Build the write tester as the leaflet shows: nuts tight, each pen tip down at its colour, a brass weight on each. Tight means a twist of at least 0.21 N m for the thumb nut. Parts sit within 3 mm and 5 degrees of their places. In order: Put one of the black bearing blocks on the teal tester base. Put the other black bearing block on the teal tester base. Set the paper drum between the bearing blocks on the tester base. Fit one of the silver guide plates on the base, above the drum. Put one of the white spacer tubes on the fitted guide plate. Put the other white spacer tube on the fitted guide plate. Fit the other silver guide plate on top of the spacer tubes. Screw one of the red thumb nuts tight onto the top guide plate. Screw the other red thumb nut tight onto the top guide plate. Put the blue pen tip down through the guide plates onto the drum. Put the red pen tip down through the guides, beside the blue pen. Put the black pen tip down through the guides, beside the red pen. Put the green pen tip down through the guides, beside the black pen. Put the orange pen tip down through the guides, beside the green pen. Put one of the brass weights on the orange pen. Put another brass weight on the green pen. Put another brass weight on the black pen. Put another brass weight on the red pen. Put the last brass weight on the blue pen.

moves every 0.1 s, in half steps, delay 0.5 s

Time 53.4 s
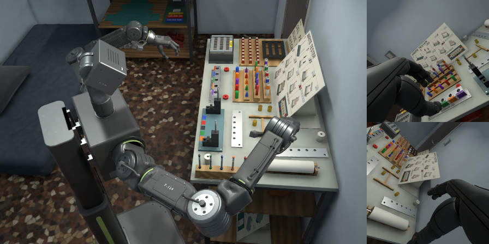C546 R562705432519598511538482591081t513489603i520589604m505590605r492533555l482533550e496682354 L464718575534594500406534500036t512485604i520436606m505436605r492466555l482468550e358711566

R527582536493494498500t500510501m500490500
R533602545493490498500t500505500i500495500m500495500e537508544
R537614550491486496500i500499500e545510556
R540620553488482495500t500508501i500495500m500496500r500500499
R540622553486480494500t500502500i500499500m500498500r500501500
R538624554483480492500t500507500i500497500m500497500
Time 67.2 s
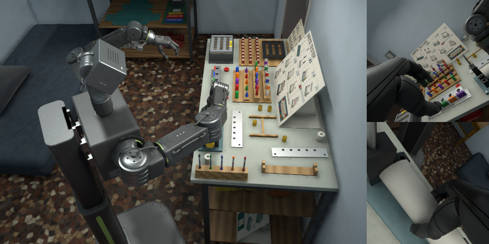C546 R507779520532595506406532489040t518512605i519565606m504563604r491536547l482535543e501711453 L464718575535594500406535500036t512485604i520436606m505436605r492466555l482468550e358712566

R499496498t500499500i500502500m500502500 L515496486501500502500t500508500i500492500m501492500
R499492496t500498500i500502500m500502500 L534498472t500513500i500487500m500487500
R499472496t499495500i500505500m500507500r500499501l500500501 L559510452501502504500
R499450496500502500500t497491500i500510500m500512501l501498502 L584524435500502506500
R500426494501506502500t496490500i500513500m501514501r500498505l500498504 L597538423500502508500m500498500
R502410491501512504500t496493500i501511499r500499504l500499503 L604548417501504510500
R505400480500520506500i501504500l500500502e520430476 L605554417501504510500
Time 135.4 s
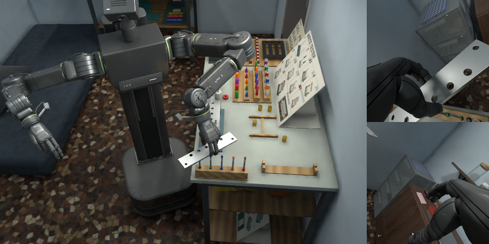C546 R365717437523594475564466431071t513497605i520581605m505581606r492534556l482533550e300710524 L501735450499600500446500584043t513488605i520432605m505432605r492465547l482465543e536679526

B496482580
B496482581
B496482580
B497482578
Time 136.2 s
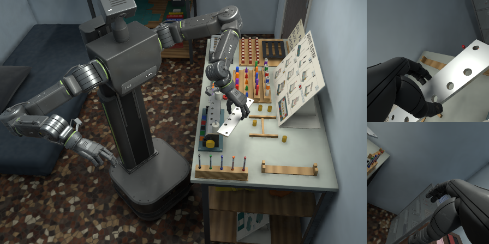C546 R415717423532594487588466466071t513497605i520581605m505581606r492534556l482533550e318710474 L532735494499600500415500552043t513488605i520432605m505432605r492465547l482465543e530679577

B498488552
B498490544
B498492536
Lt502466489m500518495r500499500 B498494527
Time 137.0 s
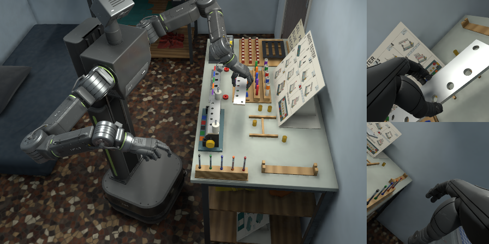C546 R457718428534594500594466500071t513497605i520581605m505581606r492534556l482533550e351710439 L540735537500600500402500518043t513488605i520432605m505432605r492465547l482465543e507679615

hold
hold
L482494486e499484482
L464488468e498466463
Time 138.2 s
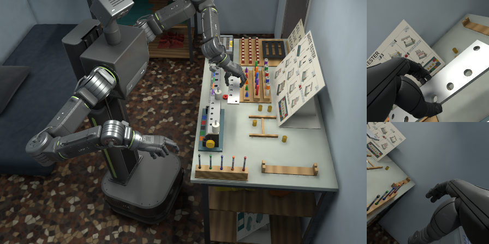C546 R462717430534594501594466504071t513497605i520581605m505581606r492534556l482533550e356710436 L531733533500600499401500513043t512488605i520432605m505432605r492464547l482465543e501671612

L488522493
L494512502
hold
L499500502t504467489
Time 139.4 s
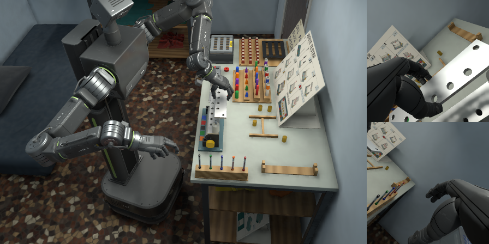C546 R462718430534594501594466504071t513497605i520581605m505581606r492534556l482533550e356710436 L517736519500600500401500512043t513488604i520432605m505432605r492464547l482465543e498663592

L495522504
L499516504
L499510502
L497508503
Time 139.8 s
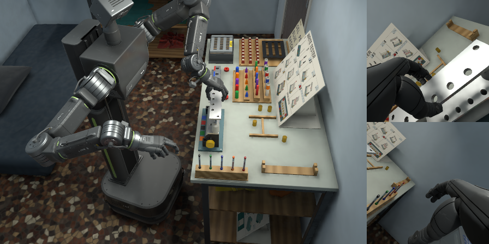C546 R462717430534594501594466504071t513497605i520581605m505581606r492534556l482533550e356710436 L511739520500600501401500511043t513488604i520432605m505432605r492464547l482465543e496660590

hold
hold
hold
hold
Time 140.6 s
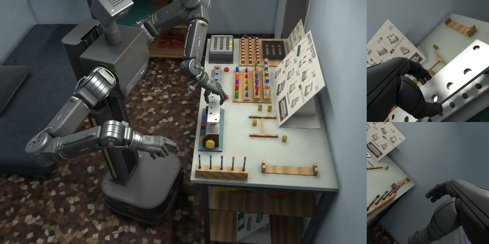C546 R462718430534594501594466504071t513497605i520581605m505581606r492534556l482533550e356710436 L510744520500600501401500511043t513488604i520432605m505432605r492464547l482465543e496661587

L499516502
L499512502
L499508502
hold
hold
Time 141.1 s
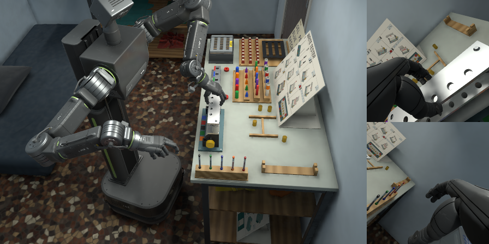C546 R462718430534594501594466504071t513497605i520581605m505581606r492534556l482533550e356710436 L510746520500600501401500511043t513488604i520432605m505432605r492464547l482465543e497662587

L499504502
L499500502
hold
hold
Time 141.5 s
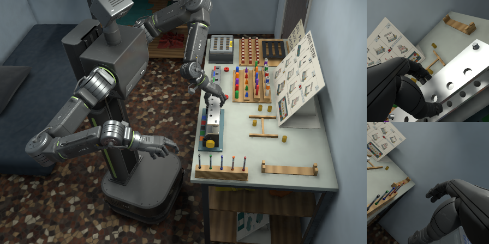C546 R462717430534594501594466504071t513497605i520581605m505581606r492534556l482533550e356710436 L510747520500600501401500511043t513488604i520432605m505432605r492464547l482465543e497663586

hold
L499502502498500499500
L499506502496502499500
L497508503
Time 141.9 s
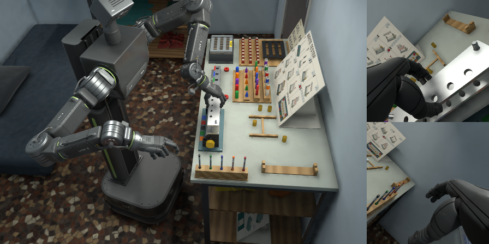C546 R462718430534594501594466504071t513497605i520581605m505581606r492534556l482533550e356710435 L510748520500600501401500511043t513488604i520432605m505432605r492464547l482465543e498664586

hold
L499500504
hold
hold
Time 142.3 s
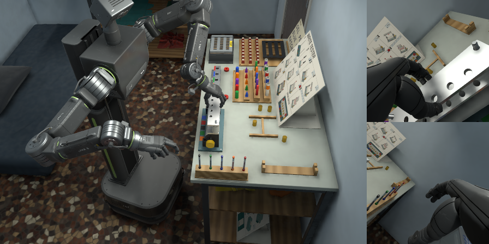C546 R462718430534594501594466504071t513497605i520581605m505581606r492534556l482533550e356710436 L510749520500600500401500511043t513488604i520432605m505432605r492464547l482465543e498664586

L497498505
L496500507t502474494i499513498m500514497
L494500508t501491499i500504500m500505499
Lt500501500i500499500m500499500
L494500508t500502500i500499500
L496496507t500502500i500499500m500499500
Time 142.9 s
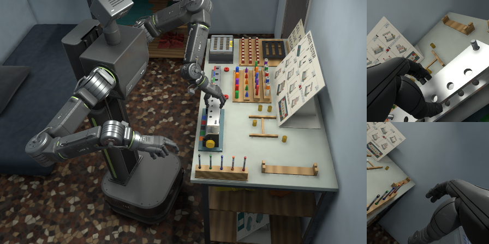C546 R462718430534594501594466504071t513497605i520581605m505581606r492534556l482533550e356710436 L510749520500600499401500512043t513488604i520432605m505432605r492464547l482465543e498665586

L499478504t500503500i499499500m500499500
L503456503500502500500t500497500i499501500m500501500r500502509l500502507e488474516
L507444517500506500500t500489499i499505500m500505499r500502507e487468535
L510444535500508500500t501479497i500510499m500510498r500501504l500501504e486466556
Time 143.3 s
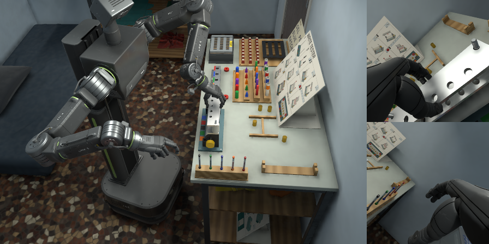C546 R462718430534594501594466504071t513497605i520581605m505581606r492534556l482533550e356710436 L509749520500600499401500512045t513488604i520430605m505430605r492464547l482465543e498664587

L513456561500512500500t500502500i500501500m500502500r500500503l500500502
L517470584500514500500i500499500m500499501r500500502
L522488608500518500500
L524504624500522500500e502542657
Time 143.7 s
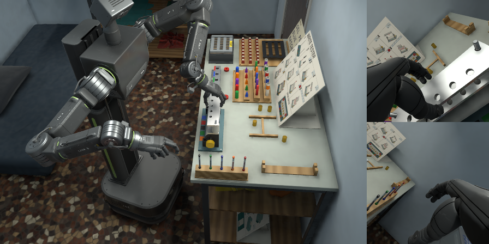C546 R462718430534594501594466504071t513497605i520581605m505581606r492534556l482533550e356710436 L509747521500600499401500512049t513490604i520428605m505428605r492465549l482466544e497663588

L527516634500528500500e499582683
L526528638501534502500e484614697
L526534638500538500500e461636694
L525540636502542499500e434646687
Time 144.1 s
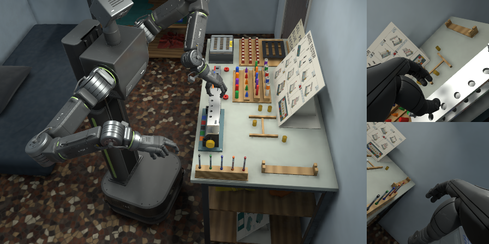C546 R462718430534594502594466504071t513497605i520581605m505581606r492534556l482533550e356710435 L512739529500600499402500518038t513484604i520433605m506433605r492466555l482467549e496658600

L525542636501546498500e408638663
L527546636501548498500e391618638
L527546636501548498500
L527548634501548498500
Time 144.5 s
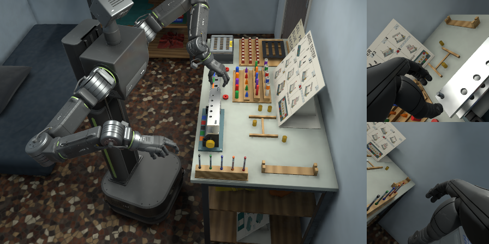C546 R462717430534594502594466504071t513497605i520581605m505581606r492534556l482533550e356710435 L516741549500600499405500532044t513489604i519432605m506432605r492466555l482467550e496669629

L527548634501548498500
L527550634501546498500
L526550632499542498500
L526552632499538498500
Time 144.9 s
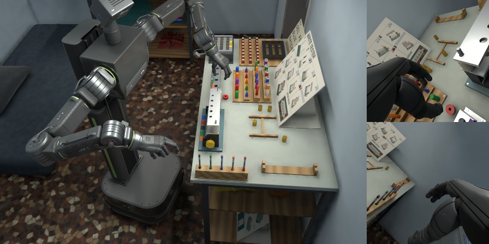C546 R462717431534594501594466504071t513497605i520581605m505581606r492534556l482533550e356710436 L521747571499600499417500555044t513489604i519432605m506432605r492466555l482467550e483691657

L526554632501534498500
L526556630501530498500
L525558626502526499500
L522558616502522499500
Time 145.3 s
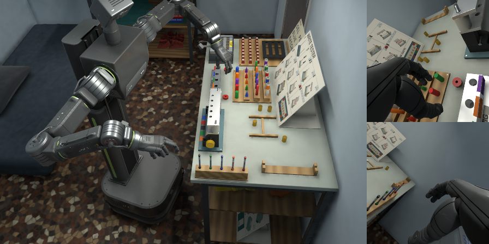C546 R462717431534594501594466504071t513497605i520581605m505581606r492534556l482533550e356710435 L525756593499600500434500575044t513489604i519432605m506432605r492466555l482467550e466703669

L517554591501516498500e516488498
L511548561501510498500
L505532534501506498500
hold
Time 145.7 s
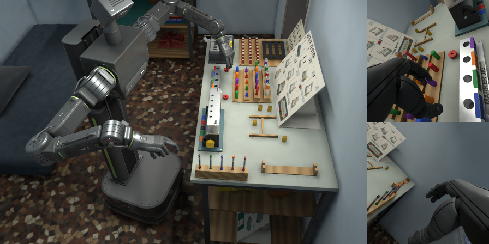C546 R462717431534594501594466504071t513497605i520581605m505581606r492534556l482533550e356710435 L530765614500600499450501587044t513489604i519432605m506432605r492466555l482467550e458706673

hold
hold
L498500501
hold
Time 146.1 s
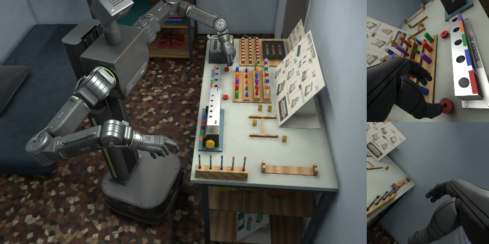C546 R462717431534594501594466504071t513497605i520581605m505581606r492534556l482533550e356710435 L534774630500600499459501591044t513489604i519432605m506432605r492466555l482467550e460705672

L498512501
L499534502
L499552502
L499560502
L498550501t500494500i500505500m500506500
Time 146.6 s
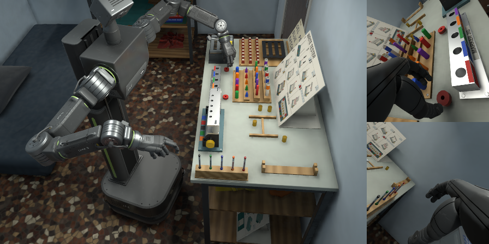C546 R462717431534594501594466504071t513497605i520581605m505581606r492534556l482533550e356710435 L534776632500600500460501592044t513489604i519432605m506432605r492466555l482467550e461705672

L498532501t500488500i500511500m500511500
L498514501500500500500t500488500i500512500m500512500
Lt500490500i500511500
Lt500497499i500501499m500502499
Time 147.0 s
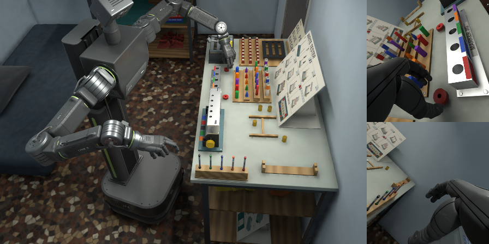C546 R462717431534594501594466504071t513497605i520581605m505581606r492534556l482533550e356710435 L534780632500600500460501592044t513489604i519432605m506432605r492466555l482467550e463705671

Lt501489497i500503499m500504498r500500498l501500498
Lt502482494i499506497m499507496
Lr500500497
Lt501482495i499510498m499510497l500500498
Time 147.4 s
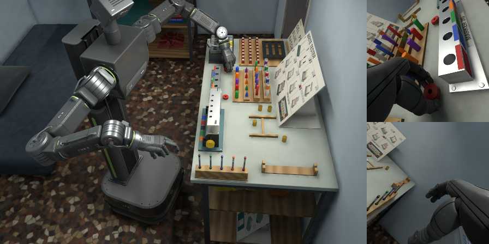C546 R462717431534594501594466504071t513497605i520581605m505581606r492534556l482533550e356710435 L534787632500600500460500592026t513480604i520441605m506442606r492466555l482467550e466705669

Lt501483495i499510498m500510497r500500498
Lr500500498l500500498
Lr500500498l500499498
hold
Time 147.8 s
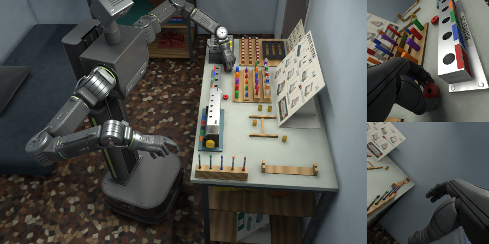C546 R462717431534594501594466504071t513497605i520581605m505581606r492534556l482533550e356710435 L534787632500600500461500592023t513478604i520442605m505443605r492466554l482467548e466705669

L498500499r500500498l500499498
hold
hold
Lr500499498l500499499
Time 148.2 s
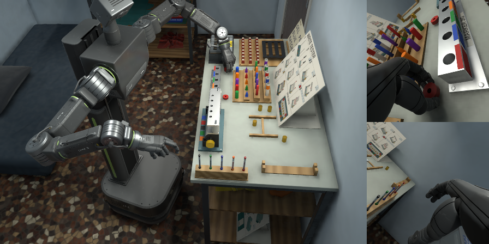C546 R462717431534594501594466504071t513497605i520581605m505581606r492534556l482533550e356710435 L534787632500600500461500592022t513478604i520443605m505443605r492466551l482467546e466705669

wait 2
L497480497t501482494r499499499
L495460489
L490440463500498500500
L484430436
L479426410500496500500
L477426396500496500500
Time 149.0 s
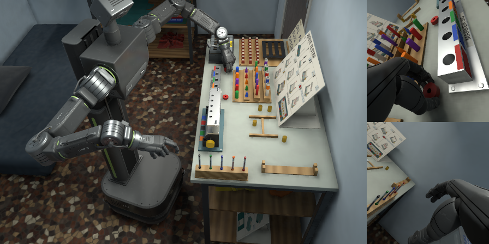C546 R462717431534594501594466504071t513497605i520581605m505581606r492534556l482533550e356710435 L534787632500600500461500592022t513478604i520443605m505443605r492465548l482465543e466705669

L475426387500494500500
L474428383500492500500
L473430381498492501500
L473432381498490501500
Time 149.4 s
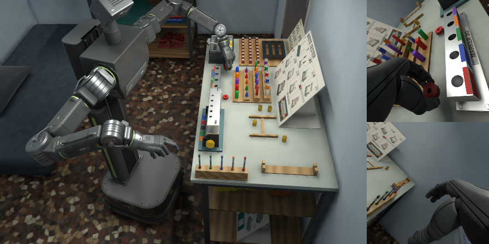C546 R462717431534594501594466504071t513497605i520581605m505581606r492534556l482533550e356710435 L532778625500600500460500592022t513477604i520443605m505443605r491465547l482465543e463705671

L473434381498490501500
L473434381498490501500
L473434381498490501500
L473436379498490501500
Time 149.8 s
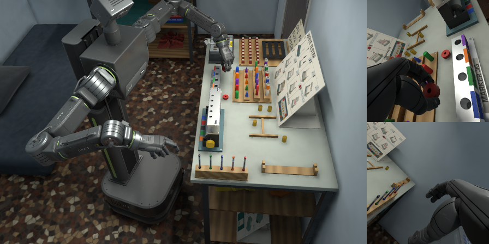C546 R462717431534594501594466504071t513497605i520581605m505581606r492534556l482533550e356710435 L529766607500600501457499590022t513477604i520443605m505443605r491465547l482465543e462704671

L473438379500490500500
L472438377t500481494i498510497r500499500e581464434
L472440377498494499500e580456424
L473444379498494499500e578452414
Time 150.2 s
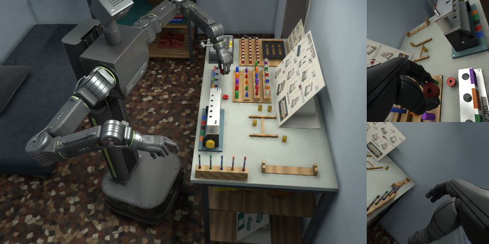C546 R462717431534594501594466504071t513497605i520581605m505581606r492534556l482533550e356710435 L525756587500600501452499588022t513477604i520443605m505443605r491465547l482465543e469701668

L473454387
L476466401498496501500
L483490430
L489510460t500488497i499507498m500507498
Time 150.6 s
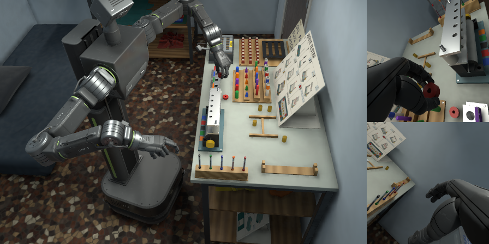C546 R462717431534594501594466504071t513497605i520581605m505581606r492534556l482533550e356710435 L520745567500600501448499585022t513477604i520443605m505443605r491464547l482465543e482697659

hold
L497510497
hold
hold
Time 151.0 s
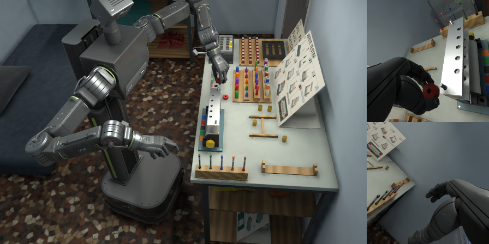C546 R462718430534594501594466504071t513497605i520581605m505581606r492534556l482533550e356710436 L516738549500600500446500584022t512477604i520443605m505443605r491464547l482465543e494690645

Lt501486497
hold
hold
hold
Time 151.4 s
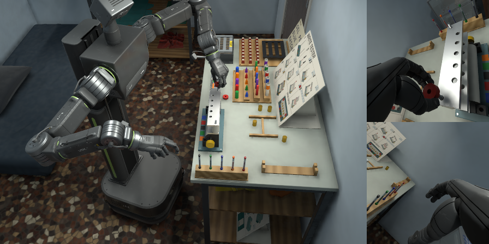C546 R462717430534594501594466504071t513497605i520581605m505581606r492534556l482533550e356710436 L516740545500600500445500584023t512478604i519443605m505443605r491464547l482465543e497690640

L499500504
hold
hold
hold
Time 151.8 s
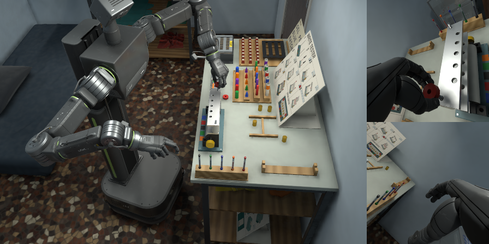C546 R462717430534594501594466504071t513497605i520581605m505581606r492534556l482533550e356710436 L516740545500600500445500584023t512478604i519443605m505443605r491464547l482465543e497690640

Lt502486496
L499500502
L497502503502498499500
L497506503
L497510503
L499512502
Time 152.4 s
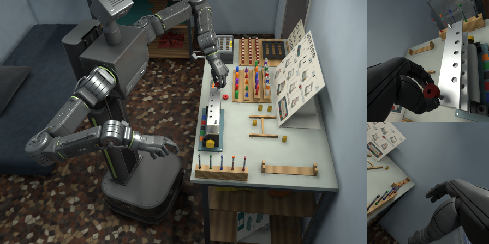C546 R462717430534594501594466504071t513497605i520581605m505581606r492534556l482533550e356710436 L516741546500600500445500584023t512478605i519443605m505443605r491464547l482465543e497690640

L499512502
L499512502
L499510502
L499512502t501485496
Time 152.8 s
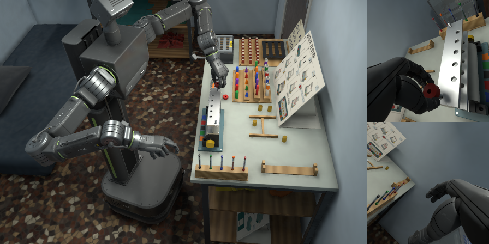C546 R462717430534594501594466504071t513497605i520581605m505581606r492534556l482533550e356710436 L515741546500600501445499583023t513478604i519443605m505443605r491464547l482465543e497690640

L499498502t501482494i499509498m500508497
Lm500509497
hold
hold
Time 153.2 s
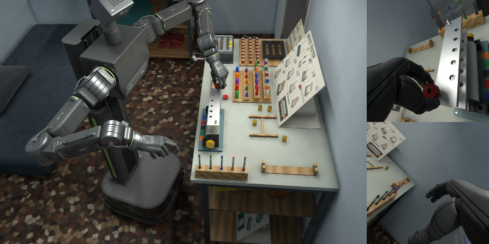C546 R462717430534594501594466504071t513497605i520581605m505581606r492534556l482533550e356710436 L516743546500600501445499583022t513478604i519443605m505443605r491464547l482465543e497691640

hold
hold
L498500501t501487496i499507498m500507497
L498500499
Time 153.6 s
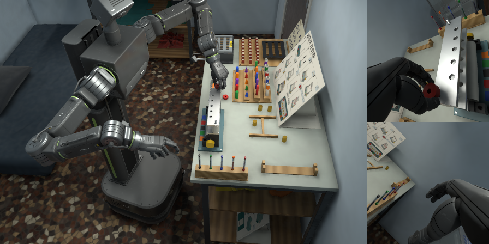C546 R462718430534594501594466504071t513497605i520581605m505581606r492534556l482533550e356710436 L516743546500600501445499583022t513478604i520443605m505443605r491464547l482465543e497691640

L500500500
Lm500507498
L499500504
hold
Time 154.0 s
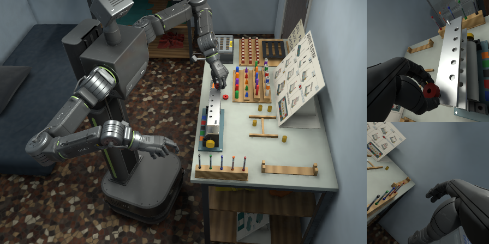C546 R462717430534594501594466504071t513497605i520581605m505581606r492534556l482533550e356710436 L516743546500600501445499583022t513477604i520443605m505443605r491464547l482465543e497691640

L497500505
L495500505
L494500502
hold
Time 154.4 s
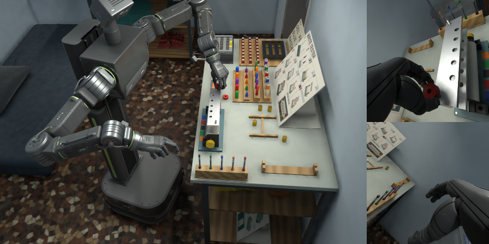C546 R462717430534594501594466504071t513497605i520581605m505581606r492534556l482533550e356710436 L516743546500600501445499583023t513478604i519443605m505443605r491464547l482465543e497691640

L496498499t501485496i499508498m500508497
L498500499t501483495i499509498m500509497
L498500501t502481494i499510497m500510496
L499502502
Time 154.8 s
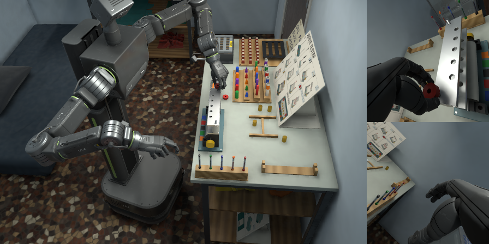C546 R462718430534594501594466504071t513497605i520581605m505581606r492534556l482533550e356710436 L516743546500600501445499583023t513478604i520443605m505443605r491464547l482465543e497691640

hold
hold
hold
Lt502487496i499506498m500507498
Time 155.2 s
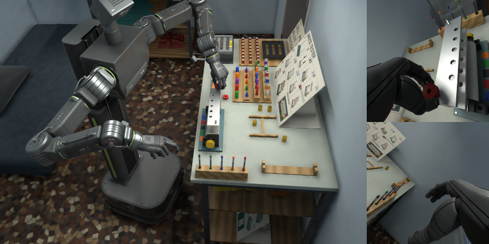C546 R462717431534594501594466504071t513497605i520581605m505581606r492534556l482533550e356710436 L515743546500600501445499583022t512478604i519443605m505443605r491464547l482465543e497691640

L499504502
L499508502
L499512502t502485496i499508499
L499512502t501487497i499507499
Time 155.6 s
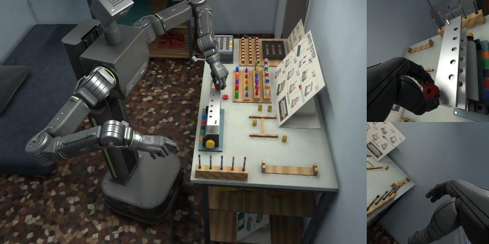C546 R462717430534594501594466504071t513497605i520581605m505581606r492534556l482533550e356710436 L516744546500600501445499583022t512478604i520444605m506443605r491464547l482465543e497691640

L498510501
hold
hold
L497500503t502484496i499508498
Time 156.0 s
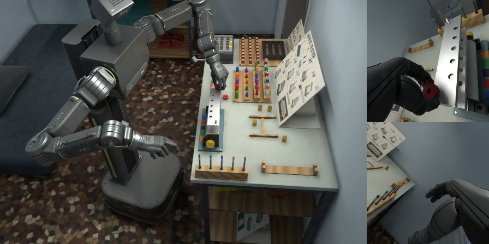C546 R462717430534594501594466504071t513497605i520581605m505581606r492534556l482533550e356710436 L516745546500600501445499583023t513478604i520443605m506443605r491464547l482465543e497692640

Lt502482495i499509498m500509497
Lt502480494i498510497m499510497
L498500501t501490498i499505499m500505499
L500498500t500501500i501500500m500501500
L502498499t500501500i500499500m500499500
L504498499t500502500i500498500m500498500
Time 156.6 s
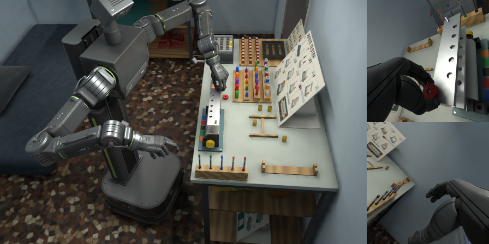C546 R462717430534594501594466504071t513497605i520581605m505581606r492534556l482533550e356710436 L516746546500600501445499583022t513478604i520443605m506443605r491464547l482465543e497692640

Lt500501500i500497500m500497500
L502498499t500502500i500497500m500497500
L503498497t500506500i500494500m500494500r500502502l500501502
L506498492t500507500r500501503
L512498492i500496500r500502506l501502504
L522498496t500502500l500500503
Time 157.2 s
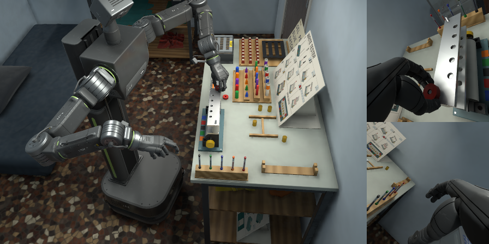C546 R462717430534594501594466504071t513497605i520581605m505581606r492534556l482533550e356710436 L516746545500600501445499583027t513481605i520441605m506441606r491464547l482465543e497692640

L531500498t499499500r500500503l500500503
L533500493498500499500r500500502l500500502
L531500483t498494500r500500502
L522500473t498492500
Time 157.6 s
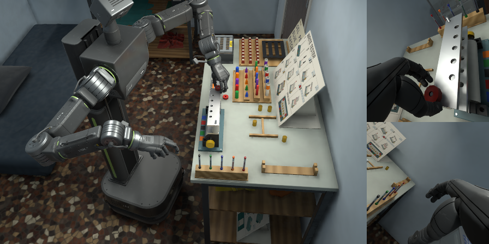C546 R462717430534594501594466504071t513497605i520581605m505581606r492534556l482533550e356710436 L517746544500600501445499583039t513487605i520436605m506435606r491465550l482466545e498692639

L509500466t500490500l500500501
L494500464t502490499
L479498470t504491499e512492470
L467498478t506494499
